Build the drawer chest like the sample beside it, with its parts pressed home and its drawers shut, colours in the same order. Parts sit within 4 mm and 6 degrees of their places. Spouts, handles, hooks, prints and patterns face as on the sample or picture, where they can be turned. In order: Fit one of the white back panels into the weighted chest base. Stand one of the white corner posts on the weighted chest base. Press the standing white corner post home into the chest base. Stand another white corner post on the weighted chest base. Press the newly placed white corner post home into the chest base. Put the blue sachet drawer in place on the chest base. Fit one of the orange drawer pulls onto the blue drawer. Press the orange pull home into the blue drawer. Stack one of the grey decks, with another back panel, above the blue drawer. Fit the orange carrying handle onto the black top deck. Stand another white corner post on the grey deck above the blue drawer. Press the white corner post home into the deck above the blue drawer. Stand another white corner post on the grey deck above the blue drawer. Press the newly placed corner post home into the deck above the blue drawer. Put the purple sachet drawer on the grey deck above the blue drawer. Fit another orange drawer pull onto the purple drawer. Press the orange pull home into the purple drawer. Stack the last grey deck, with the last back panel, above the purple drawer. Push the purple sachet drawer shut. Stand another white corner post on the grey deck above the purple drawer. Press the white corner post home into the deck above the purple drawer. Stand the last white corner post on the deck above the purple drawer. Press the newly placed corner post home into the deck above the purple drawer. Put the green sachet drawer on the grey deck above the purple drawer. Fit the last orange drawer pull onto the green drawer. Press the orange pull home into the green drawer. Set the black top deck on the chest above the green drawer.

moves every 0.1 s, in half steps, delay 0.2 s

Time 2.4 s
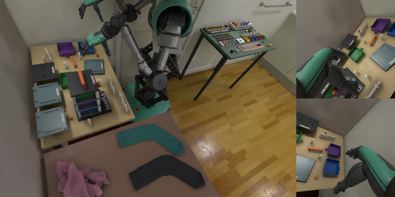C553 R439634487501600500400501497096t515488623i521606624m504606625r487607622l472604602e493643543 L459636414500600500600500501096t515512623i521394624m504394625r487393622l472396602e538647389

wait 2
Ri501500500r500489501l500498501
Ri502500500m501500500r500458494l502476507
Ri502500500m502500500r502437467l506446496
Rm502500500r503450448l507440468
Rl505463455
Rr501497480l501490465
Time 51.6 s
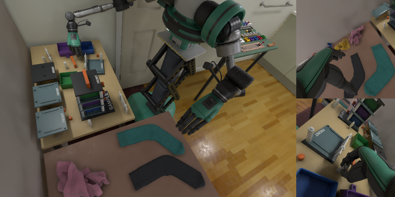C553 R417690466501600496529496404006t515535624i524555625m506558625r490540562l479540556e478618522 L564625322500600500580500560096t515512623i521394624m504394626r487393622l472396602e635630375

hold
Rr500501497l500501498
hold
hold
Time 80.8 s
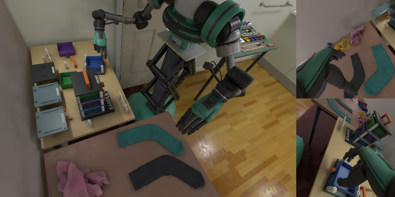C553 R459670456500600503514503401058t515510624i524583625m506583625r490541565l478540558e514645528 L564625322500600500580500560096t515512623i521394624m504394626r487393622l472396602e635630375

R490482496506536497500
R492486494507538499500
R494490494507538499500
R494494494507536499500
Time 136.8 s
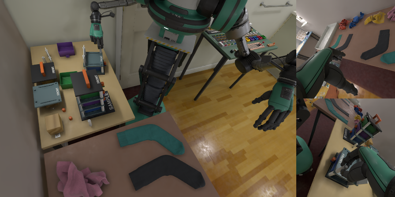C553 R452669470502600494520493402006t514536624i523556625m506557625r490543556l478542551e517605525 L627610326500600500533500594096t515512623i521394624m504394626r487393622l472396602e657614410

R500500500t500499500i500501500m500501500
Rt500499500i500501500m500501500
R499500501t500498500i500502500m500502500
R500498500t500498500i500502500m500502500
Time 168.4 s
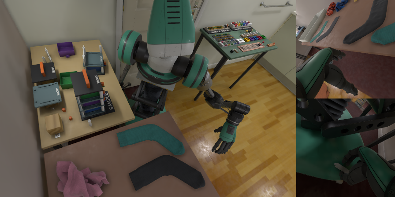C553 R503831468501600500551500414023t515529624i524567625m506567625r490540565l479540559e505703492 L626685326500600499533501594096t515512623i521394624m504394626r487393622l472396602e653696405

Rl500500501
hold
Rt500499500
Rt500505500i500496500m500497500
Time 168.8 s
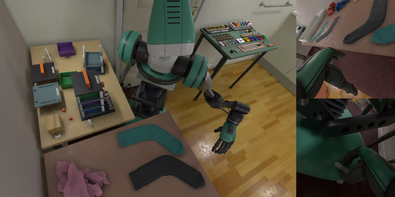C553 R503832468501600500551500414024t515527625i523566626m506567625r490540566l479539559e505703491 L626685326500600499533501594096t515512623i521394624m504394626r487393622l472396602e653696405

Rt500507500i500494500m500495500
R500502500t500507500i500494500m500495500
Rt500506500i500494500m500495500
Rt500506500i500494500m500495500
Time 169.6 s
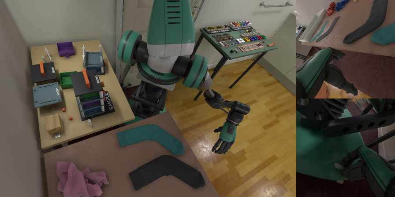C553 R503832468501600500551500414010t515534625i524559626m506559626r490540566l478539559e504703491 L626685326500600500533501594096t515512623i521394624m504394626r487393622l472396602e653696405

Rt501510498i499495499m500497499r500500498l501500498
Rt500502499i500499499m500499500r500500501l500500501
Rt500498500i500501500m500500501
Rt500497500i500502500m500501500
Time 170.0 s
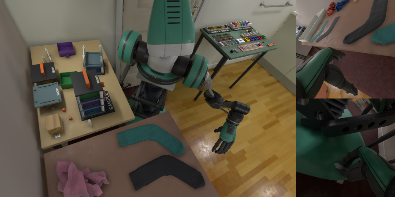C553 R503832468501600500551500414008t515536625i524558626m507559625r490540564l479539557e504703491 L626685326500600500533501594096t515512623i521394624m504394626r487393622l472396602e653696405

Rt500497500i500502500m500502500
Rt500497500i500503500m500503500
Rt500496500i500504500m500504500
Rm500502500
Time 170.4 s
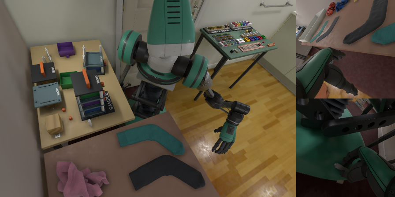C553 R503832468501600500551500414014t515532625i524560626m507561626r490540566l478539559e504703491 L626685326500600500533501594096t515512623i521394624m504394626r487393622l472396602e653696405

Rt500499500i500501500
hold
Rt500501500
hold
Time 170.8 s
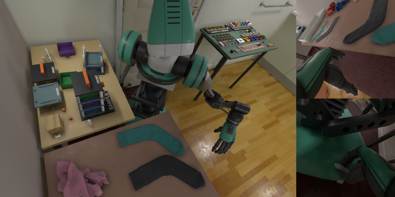C553 R503832468501600500551500414020t515529625i524564626m507564626r490540566l478539559e504703491 L626685326500600500533501594096t515512623i521394624m504394626r487393622l472396602e653696405

hold
Rt500507500i500494500m500494500
hold
Rt500507499i500493499m500494499
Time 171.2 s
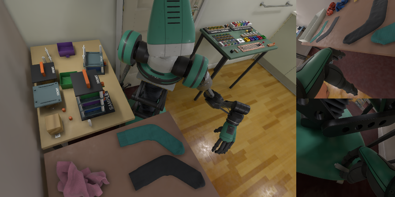C553 R503832468501600500551500414018t515530625i524563626m507563626r490540566l478539559e504703491 L626685326500600500533501594096t515512623i521394624m504394626r487393622l472396602e653696405

Rt500502499i500495499m500499499
Rt501507498i499497499m499497499
Rt501512497i499496499m499495498r500500497l501500498
R500500500
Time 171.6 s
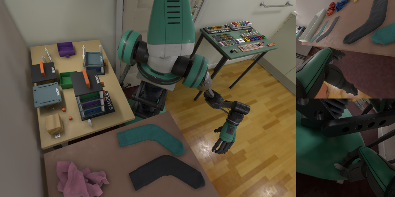C553 R503832468501600500551500414010t514533625i525557626m507559626r490540566l478539559e504703491 L626685326500600500533501594096t515512623i521394624m504394626r487393622l472396602e653696405

Rt502511497r500500497l501501497
Ri499495498m500494498r500500497
Rr500500497l501500498
Rr500500497l500500498
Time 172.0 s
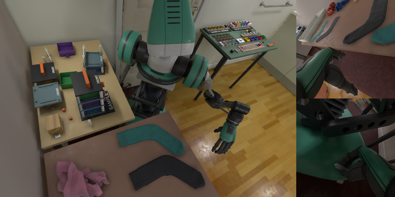C553 R503832468501600500551500414008t515535625i524558626m506559626r490540563l479540557e504703491 L626685326500600500533501594096t515512623i521394624m504394626r487393622l472396602e653696405

hold
Rr500501497l500500498
R500498500
R500494500l500501498
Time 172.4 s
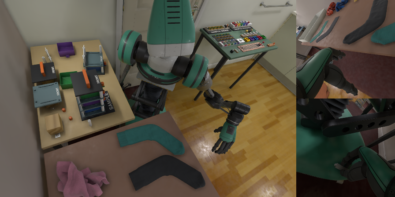C553 R503832468501600500551500414008t515535625i524558626m506558626r490540559l479540554e504703491 L626685326500600500533501594096t515512623i521394624m504394626r487393622l472396602e653696405

R501494501t501511496r499501498l500501498
R501494501
Rt500509497m500496498r499502500l500501500
R500498500
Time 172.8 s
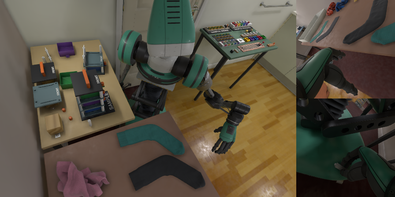C553 R503831468501600500551500414007t515536625i524558626m506558626r490541557l479541552e505702492 L626685326500600500533501594096t515512623i521394624m504394626r487393622l472396602e653696405

hold
Ri499496499r500500501
R500498500
R500494500
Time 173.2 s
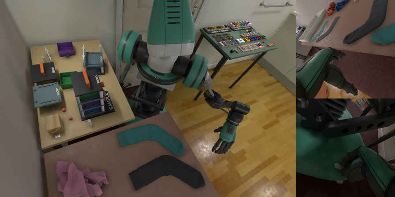C553 R503831468501600500551500414007t515536624i524557626m507558626r490543557l478542552e505702492 L626685326500600500533501594096t515512623i521394624m504394626r487393622l472396602e653696405

R500492500
R500488500
R500486500
R500488500
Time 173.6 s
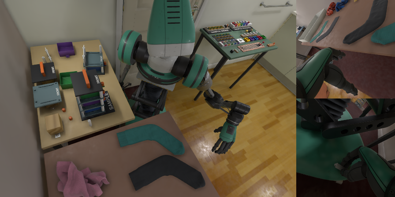C553 R503829468501600500551500414007t515536624i524558626m507558626r490543558l478542552e506701494 L626685326500600500533501594096t515512623i521394624m504394626r487393622l472396602e653696405

R500492500
R499494501
hold
hold
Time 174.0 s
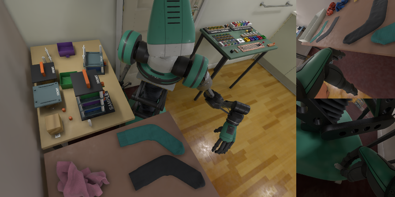C553 R503827468501600500551500414007t515536624i524558626m507558626r490543558l478542552e506699496 L626685326500600500533501594096t515512623i521394624m504394626r487393622l472396602e653696405

hold
R501498499 L500496500
R500492497e504494499 L500490500e500492500
R500484497e507486499 L500480500e500482503
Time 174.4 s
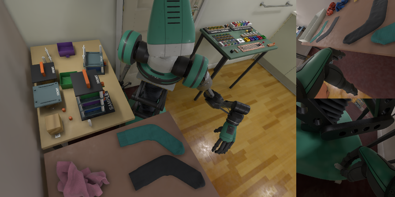C553 R503827468501600500551500414007t515536624i524558626m507558626r490543558l478542552e506699496 L626685326500600500533501594096t515512623i521394624m504394626r487393622l472396602e653696405

R497476497499500501500e507478499 L501472501e500470506
R499468499e508472500 L500466503e501462507
R499460499e508464503 L500458500499500501500e503454508
R500454500e510458507 L500452500e504450507
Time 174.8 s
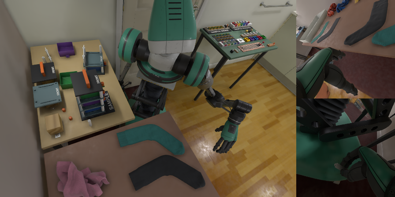C553 R502823467500600499551499414007t515536624i524558626m507558626r490543558l478542552e508694496 L626680326500600499533501594096t515512623i521394624m504394626r487393622l472396602e654690405

R500446500e511452514 L501446501e507448501
R500448500e509454514 L500450500e506450500
R500456500e504460507 L500458500e503452503
R500462500e503462503 L500460500e501454507
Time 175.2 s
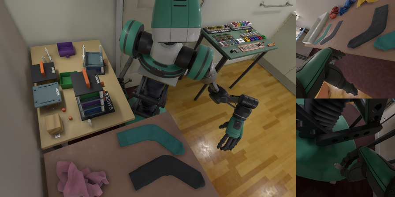C553 R502812467500600499551499414007t515536624i524558626m507558626r490543558l478542552e510685498 L627669327499600499533501594096t515512623i521394624m504394626r487393622l472396602e655679406

R501460501e503462503 L500458500e503454506
R500458503e503460506 L500458500e503452506
R500456503e504458507 L500458500e503452506
R500458500e501460504 L500460500e503454506
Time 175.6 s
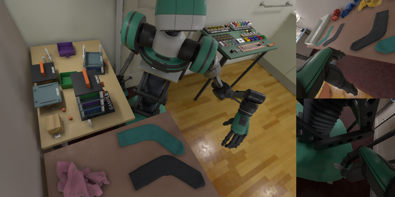C553 R503803467500600499551499414007t515536624i524558626m507558626r490543558l478542552e511676500 L626660327499600499533501594096t515512623i521394624m504394626r487393622l472396602e655668407

R500458500e503460506 L500458500e501454504
R500460500t501508498l501499501e501462504 L500460500e501454504
R500458500e503460506 L500458500e503454503
R500458500e503460506 L500460500e503456503
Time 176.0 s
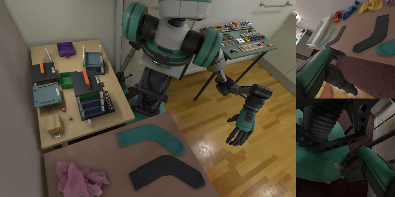C553 R502794467500600499551499414007t515536624i524558626m507558626r490543558l478542552e511667501 L627651327499600499533501594096t515512623i521394624m504394626r487393622l472396602e656658408

R500460500e503462506 L500460500e501456504
R501462501e503462503 L499462499e501458504
R500458503e503460506 L499458499e501456501
R500458503e503460506 L500458500e501456501
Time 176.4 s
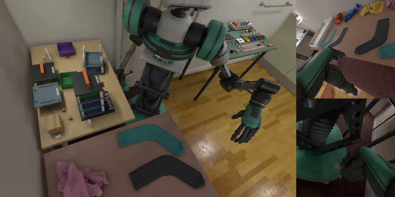C553 R502785467500600499551499414007t515536625i524557626m507558626r490543558l479541553e512659502 L626643327499600499533501594096t515512623i521394624m504394626r487393622l472396602e657649408

R500460500e501462501 L500462500e501458504
R500460500e501462501 L500462500e501456504
R500458500e501460504 L500458500e501456501
R501458501t500505498i499497499m499498499e501460504 L500460500e501456501
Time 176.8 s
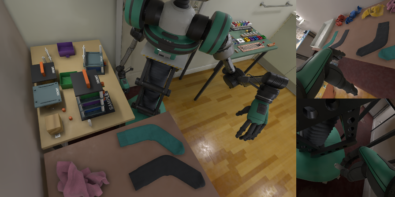C553 R503776467500600499551499414005t515537624i524557626m507557625r490543558l479541553e513651503 L626634326499600499533501594096t515512623i521394624m504394626r487393622l472396602e657639409

R500460500t500504498r500500499l500501499e501460501 L500462500501500499500e501456501
R500458503t499496502i500500501m500501502r500498506l500499505e501460501 L500460500e501456501
R500458503t500498502i501497501m501498502r500498508l500498507e501460501 L500458500e501456501
R501460501t500499502m501497501e500460500 L499460499e500458503
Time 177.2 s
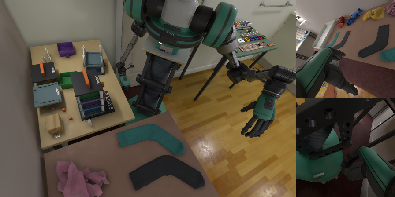C553 R503768467500600499551499414000t515544622i523554625m506554624r490542558l478541553e513642504 L626625326500600500533500594096t515512623i521394624m504394626r487393622l472396602e657630409

R500460500t501500500i500498499m500499499e500460500 L499460499e500458503
R500458500t501506498i499496498m499497498r500500499l501500499e501458501 L500458500e500456503
R501514501t501510497i499495498m499495498r500500497l501501497e490506482 L500514500e496502513
Ri499495499e499530496 Le499532501
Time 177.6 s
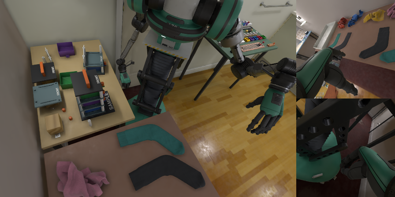C553 R503759467500600499551499414000t515541624i524551625m506553625r490540566l478539560e513633504 L626617326500600500533501594096t515512623i521394624m504394626r487393622l472396602e657621409

R499518496r500500497l501501497
Rr500500497
Rl500500498
Rt501506498i499498499r500500498
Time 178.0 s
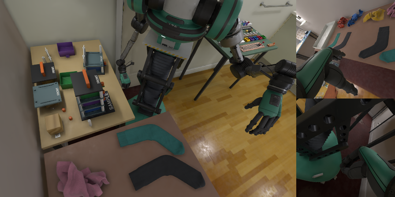C553 R503762467500600500551499414000t515543624i524550626m506551625r490541562l479540556e513637504 L626620326500600500533500594096t515512623i521394624m504394626r487393622l472396602e657625409

Rt500495501i500510502m499492492l500500499
Rt500476504i499530504m499486476r500500501l501500500
Rt498464503i494545501m499490460r500500502l501500502
Rt498459499i494538497m501500460r500498503l501498503
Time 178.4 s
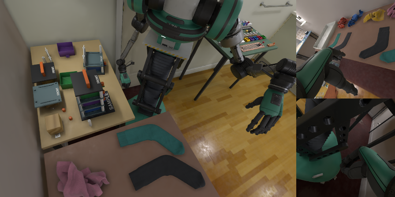C553 R503762468500600499551499414000t516540625i524556627m505547621r490540560l479540554e513637503 L626620326500600499533501594096t515512623i521394624m504394626r487393622l472396602e657625410

Rt501470496i495522496m501506476r500499503
Rt502479496i496514496l500499502
Rt501489497r500500502
Rm500501499r500500502
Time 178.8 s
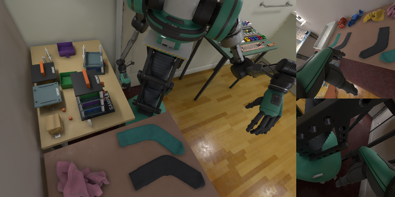C553 R503762468500600499551499414060t515496625i518598626m506543576r490539563l479538557e513637503 L626620326500600500533500594096t515512623i521394624m504394626r487393622l472396602e657625410

Rr500501501l500501501
R500498500500498500500t500509501i499495501r500501501l500501502
R500498500500494500500t500515501i500490501
R501498501500488500500t500515499i500489501e483498511
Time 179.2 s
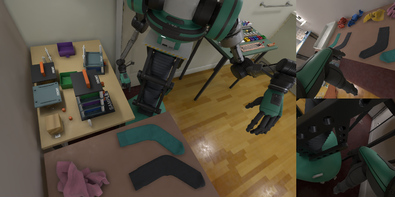C553 R503762468500600499551499414071t515488623i516605624m506544574r490540565l479539559e513637503 L626620326500600500533500594096t515512623i521394624m504394626r487393622l472396602e657625410

R503498503500482500500t500512493i500488495e470498516
R504498504500478500500t500512486i500487488
R503498503500478500500t501510485i501487483
Rt501509489i501489488
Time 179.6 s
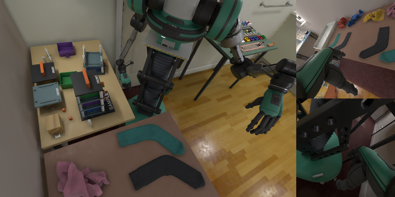C553 R503761468500600500560500420043t515508620i515588623m506544574r490540566l479539560e509637506 L626620326500600500533500594096t515512623i521394624m504394626r487393622l472396602e657625409

Rt501511495i501490494
Rt501510498i501491499
Rt500504500i500495500
Ri500497500
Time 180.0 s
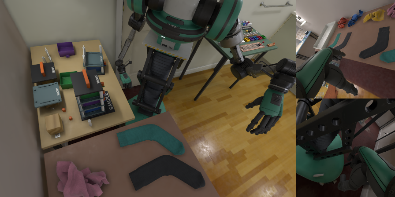C553 R504761468500600499566499425022t517521607i517573608m506544574r490540566l479539560e507637506 L626620326500600500533501594096t515512623i521394624m504394626r487393622l472396602e657625409

Rt500499500
Rt500501500
Rt500501499i500497499l500500499
R494496506i500499500
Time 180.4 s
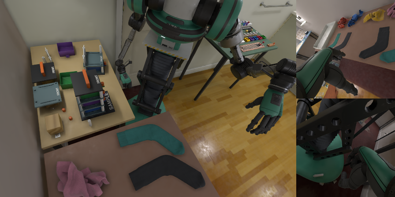C553 R504761468500600499566499424018t517524607i517569608m506544574r490540566l479539560e507637505 L626620326500600500533501594096t515512623i521394624m504394626r487393622l472396602e657625409

R487494510t500503499i500497499
R483492514t500501500i500501500l501500500e480494511
R483492514e477492514
hold
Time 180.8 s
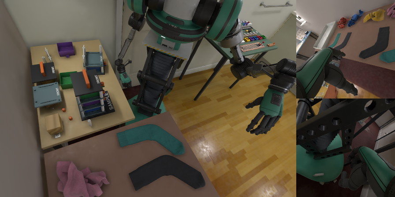C553 R502761470500600499565499424014t517526606i517567607m506544574r490540566l478539559e506636507 L626620326500600500533501594096t515512623i521394624m504394626r487393622l472396602e657625409

hold
hold
R499500501
R499504501 L500504500
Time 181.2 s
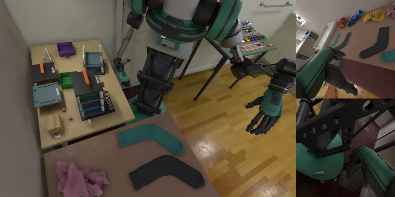C553 R500760471500600499565499424015t517526606i517568607m506544574r490540566l479539559e504635508 L626620326500600500533500594096t515512623i521394624m504394626r487393622l472396602e657625409

R499512501e501512499 L500512500e500512500
R500520500e503522500 L500522500e500524497
R500530500e503532500 L500532500e500534494
R500536500e503538497 L500536500e501540496
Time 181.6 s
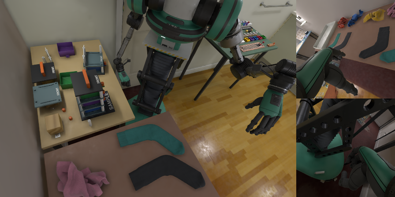C553 R500762472500600500565499424015t517526606i517568607m506544574r490540566l479539559e504638507 L626622326500600499533501594096t515512623i521394624m504394626r487393622l472396602e657627410

R501544501501498499500e503546492 L499544499e499544499
R501550501e501550484 L499552499e496548501
R500546500e501544490 L500546500e497546500
R500544500e501542493 L500544500501500499500e499544499
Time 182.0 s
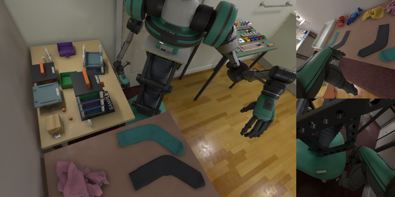C553 R500771472501600500566499425015t517526606i517568607m506544574r490540566l479539559e505647505 L626631326500600500533500594096t515512623i521394624m504394626r487393622l472396602e657637410

R500542500e503540494 L500542500e499542496
R500538500e503538497 L500538500e499542496
R500538503e501538499 L500540500e499544496
R500540503e501540496 L500542500e497546497
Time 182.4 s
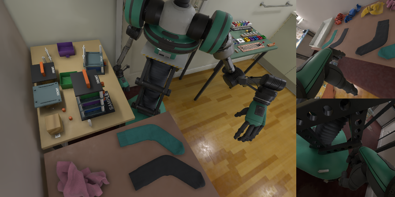C553 R500781472501600500566500425015t517526606i517568607m506544574r490540566l479539559e505656504 L626641326500600500533500594096t515512623i521394624m504394626r487393622l472396602e656646409

R500540500e501540496 L500540500e499544496
R500540500e501540493 L500540500e499544496
R500540500e501540493 L500542500e499544496
R501542501e500542492 L500542500e497546497
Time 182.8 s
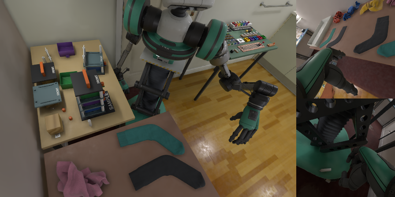C553 R500789472501600500566500425015t517526606i517568607m506544574r490540566l479539559e505665503 L626650326501600500533500594096t515512623i521394624m504394626r487393622l472396602e656656409

R500540500e501540493 L499542499e497546494
R500542500e501540493 L499542499e497546494
R500544500e500542492 L500544500e497548494
R500544500e500542492 L500544500e497548494
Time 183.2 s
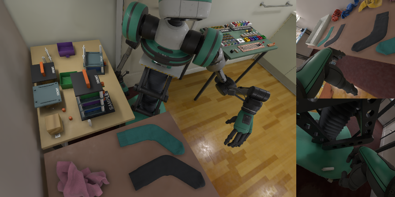C553 R500798472501600500566500425015t517526606i517568607m506544574r490540566l479539559e505674501 L626659326500600500533500594096t515512623i521394624m504394626r487393622l472396602e655666408

R500542500e503542492 L500542500e497548494
R500544500e501544490 L500542500e496548493
R500542500e500542492 L500542500e496550493
R500540500e501540493 L500542500e496548493
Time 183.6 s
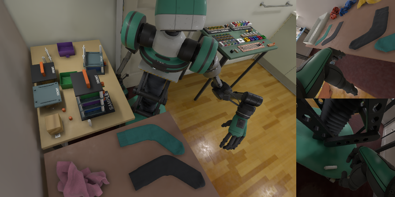C553 R500808472501600500566500425015t517526606i517568607m506544574r490540566l479539559e506683499 L626669326500600500533500594096t515512623i521394624m504394626r487393622l472396602e654677407

R500542500e501542490 L499542501e496548493
R499542499e503544489 L499542501e496548493
R499540499e503542492 L500540500e497548492
R500538497e504540493 L500536500e497548489
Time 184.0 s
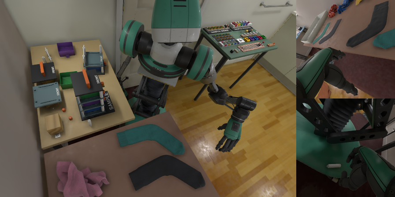C553 R500817472501600500566500425015t517526606i517568607m506544574r490540566l479539559e506692497 L626678326500600500533500594096t515512623i521394624m504394626r487393622l472396602e653688406

R500534497e506536497 L501530501e499546484
R500526497e506528500 L501522501e500538483
R499514496e504518499 Le501524487
R499506496 L500502500499500501500
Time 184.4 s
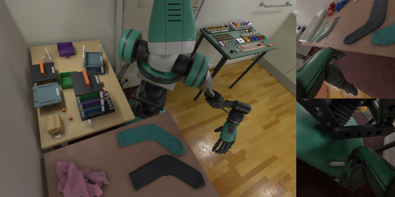C553 R500825472501600500566500425015t517526606i517568607m506544574r490540566l479539559e507700496 L626685326500600500533500594096t515512623i521394624m504394626r487393622l472396602e653698403

R500502500 L500500503
hold
hold
hold
